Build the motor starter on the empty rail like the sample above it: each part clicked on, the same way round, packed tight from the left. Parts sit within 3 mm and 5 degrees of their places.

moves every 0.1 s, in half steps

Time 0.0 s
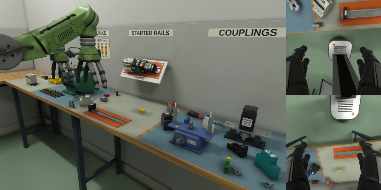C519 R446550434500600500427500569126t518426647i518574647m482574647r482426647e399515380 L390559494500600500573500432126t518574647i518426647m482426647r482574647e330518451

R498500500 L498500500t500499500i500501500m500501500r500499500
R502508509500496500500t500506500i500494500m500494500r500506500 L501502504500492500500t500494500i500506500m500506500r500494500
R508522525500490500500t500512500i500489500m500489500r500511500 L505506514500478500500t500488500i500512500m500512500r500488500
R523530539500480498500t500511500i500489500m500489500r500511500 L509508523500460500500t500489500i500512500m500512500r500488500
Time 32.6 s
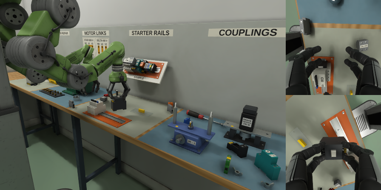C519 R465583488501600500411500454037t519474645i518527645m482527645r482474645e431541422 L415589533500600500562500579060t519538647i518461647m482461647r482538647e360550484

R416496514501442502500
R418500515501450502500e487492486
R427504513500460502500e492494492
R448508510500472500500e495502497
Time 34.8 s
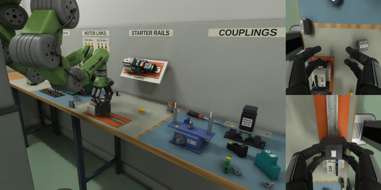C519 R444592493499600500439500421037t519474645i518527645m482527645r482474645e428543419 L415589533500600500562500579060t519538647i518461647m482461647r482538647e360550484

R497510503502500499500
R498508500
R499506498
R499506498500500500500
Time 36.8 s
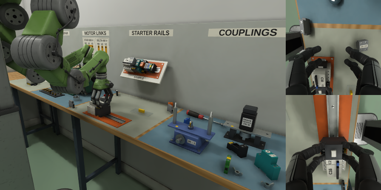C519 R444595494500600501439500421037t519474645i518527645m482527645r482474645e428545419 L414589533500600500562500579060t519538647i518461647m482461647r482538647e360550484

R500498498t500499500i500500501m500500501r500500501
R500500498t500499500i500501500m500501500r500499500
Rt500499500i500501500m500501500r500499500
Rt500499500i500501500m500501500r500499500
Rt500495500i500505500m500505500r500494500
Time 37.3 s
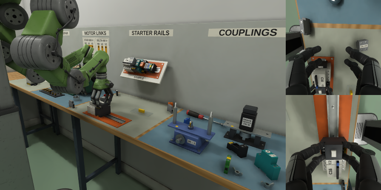C519 R444595494500600501439500421043t519471645i518530646m482530646r482471646e428545419 L415589533500600500562500579060t519538647i518461647m482461647r482538647e360550484

Rt500490501i500509500m500509500r500490500
Rt500492501
Ri500505501m500505501r500495501
R499496498i500501501 L499496498
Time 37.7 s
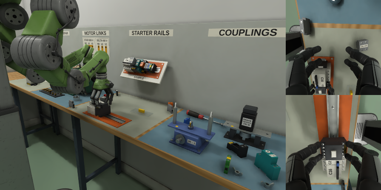C519 R444595493500600501439501421060t519463646i518538646m482538646r482462647e428545419 L415589533500600500562500579060t519538647i518461647m482461647r482538647e360550484

R501480496 L499480498
R503462495m500499500 L498462500
R500454498 L498454500
R496458501 L499456498
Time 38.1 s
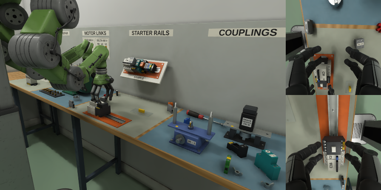C519 R444587493500600501439501421059t519462646i518538647m482538647r482462647e428542419 L414581533500600500562500579060t519538647i518461647m482461647r482538647e360546485

R496474501 L500472498
Re501498502 Le497478497
hold
R498498500
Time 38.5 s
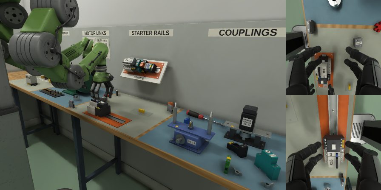C519 R444585493500600501439501421059t519462646i518538647m482538647r482462647e428541420 L415579533500600500562500579060t519538647i518461647m482461647r482538647e360541485

hold
B500499500
B502493500
B505483500
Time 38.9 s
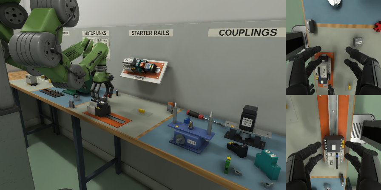C519 R445585493501600500439501421059t519462646i518538647m482538647r482462647e429541419 L416579532500600500562500579060t519538647i518461647m482461647r482538647e361541484

B509470500
B512459500
B515451500
B517445500
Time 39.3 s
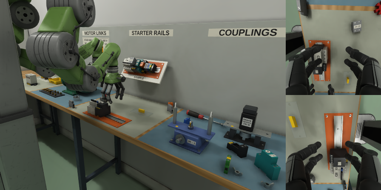C519 R464585485500600501439501421059t519462646i518538647m482538647r482462647e445541413 L435579525500600500562500579060t519538647i518461647m482461647r482538647e377541478

B517442500
B517442500
B516445500
B514451500
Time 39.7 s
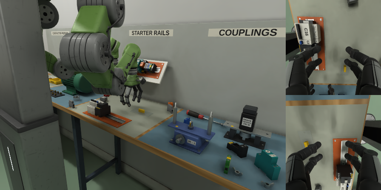C519 R489585476500600501439500421059t519462646i518538647m482538647r482462647e470541403 L459579515499600500562500579060t519538647i518461647m482461647r482538647e402541468

B512460500
B509470500
B506481500
hold
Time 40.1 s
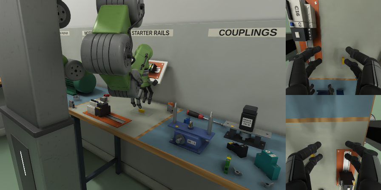C519 R500585471500600501439500421059t519462646i518538647m482538647r482462647e483541398 L471579511499600500562501579060t519538647i518461647m482461647r482538647e415541463

hold
hold
hold
hold
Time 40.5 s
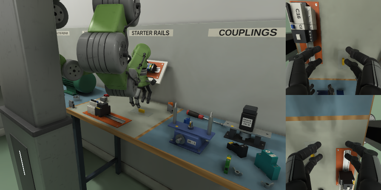C519 R498585472500600501439501421059t519462646i518538647m482538647r482462647e483541398 L469579511500600500562500579060t519538647i518461647m482461647r482538647e415541463

hold
hold
hold
hold
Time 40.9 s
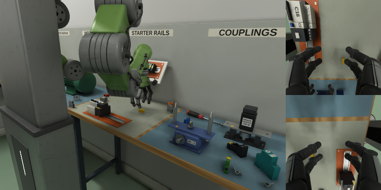C519 R500585472500600501439500421059t519462646i518538647m482538647r482462647e484541398 L470579511500600500562500579060t519538647i518461647m482461647r482538647e415541463

R500498498i500501500 L493498502
R521496497500506500500t500494501i500506500m500506500r500494500 L482498516
R547494493500512500500t500492501i500508500m500507500r500493500 L468500531
R576490492500522500500t500493500m500507500 L446500550
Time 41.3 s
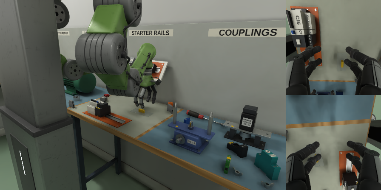C519 R506584471500600501434500425071t519456647i518543647m482543647r482457647e484540399 L465579516500600499562500579060t519538647i518461647m482461647r482538647e415541464

R595488491500530500500 L428500565
R604486489500536500500 L415498567
R604486487500540498500 L403498565
R604486487499544498500 L397498557
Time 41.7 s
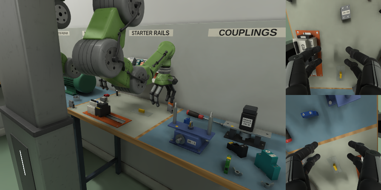C519 R529582469499600501415500447075t519454647i518545647m482545647r482455647e489539404 L446579531500600499562500579060t519538647i518461647m482461647r482538647e412539466

R601488482499546498500 L395498550
R598490471500548498500 L392498545
R593490459500548498500 L389498540
R583492447499550498500 L387500538
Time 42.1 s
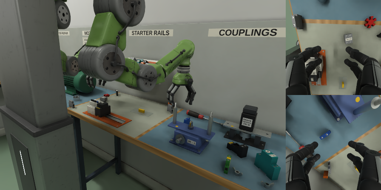C519 R550580462499600501402500480075t519454647i518545647m482545647r482455647e498538409 L422579541501600499562500579060t519538647i518461647m482461647r482538647e408538468

R575494438499552498500 L389498538
R567498430500552500500 L389498538
R564498425500552500500 L386498535
R561498422499552498500 L385498525
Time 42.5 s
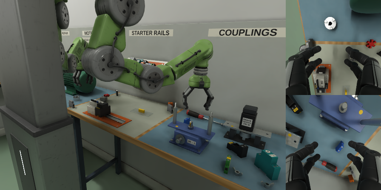C519 R565579447499600501402499520075t519454647i518545647m482545647r482455647e503538407 L398579549501600499562500579060t519538647i518461647m482461647r482538647e404536474

R559500422499552498500 L385498517
R559498422498552500500 L387498505
R559498422498552500500 L394498496
R559500422498550500500 L416498491
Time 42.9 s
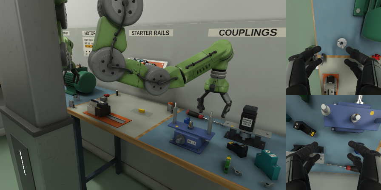C519 R578579430500600500418499557075t519454647i518545647m482545647r482455647e509539404 L374579550501600500562500579060t519538647i518461647m482461647r482538647e397534478

R559500420498550500500 L440498491
R562500418499550498500 L468498494
R564498419500548498500
R564498417500546500500e548490479
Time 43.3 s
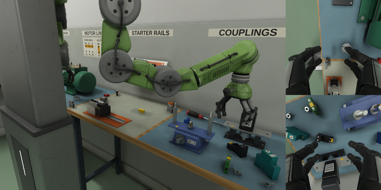C519 R592579412499600501444499583075t519454647i518545647m482545647r482455647e518539400 L368579549500600500562500579060t519538647i518461647m482461647r482538647e395533479

R562500417498546500500e547484477
R561504414499544498500e550490473 L499500498e500498500
R558506416499538498500e527496484 L499500498e500496498
R548510423499530498500
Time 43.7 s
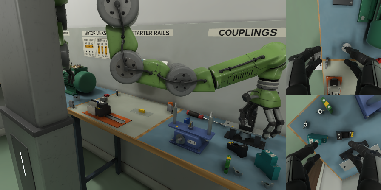C519 R605581394500600500472500596075t519454647i518545647m482545647r482455647e529536394 L369579549500600500562500579060t519538647i518461647m482461647r482538647e395533479

R537514435500524500500
R523518450500518498500
R514520462499512498500
R510528467499508498500
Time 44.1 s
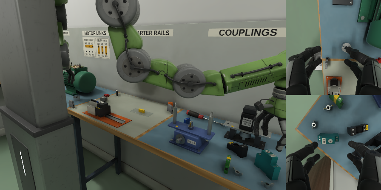C519 R611585384500600500485500599075t519454647i518545647m482545647r482455647e535535389 L369579549500600500562500579060t519538647i518461647m482461647r482538647e395533479

R509532471500506498500
R504522483500504500500
hold
R498500500
